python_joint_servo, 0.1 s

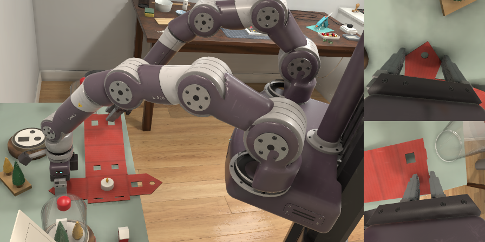R joints -9 46 49 56 68 -5 79, 598 -122 74, 51 0 -86, 55 -77 32, 26. L joints 0 73 21 47 0 38 -145, 565 193 12, 0 0 -100, 58 -81 0, 86. Torso joints 806. Base. Camera 78 770 800, 23 -79 -57, -92 -37 15
right.servo_j([-0.157, 0.809, 0.853, 0.984, 1.193, -0.085, 1.387])
right.gripper.move(0.026)
left.servo_j([0.007, 1.282, 0.370, 0.820, -0.001, 0.668, -2.525])
left.gripper.move(0.086)
torso.move(0.806)
base.move(0.000, 0.000, 0.000)

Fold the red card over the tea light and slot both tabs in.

right.servo_j([-0.079, 1.011, 0.580, 1.070, 1.198, 0.073, 1.372])
right.gripper.move(0.000)
left.servo_j([0.004, 1.293, 0.368, 0.813, -0.001, 0.666, -2.519])
left.gripper.move(0.076)
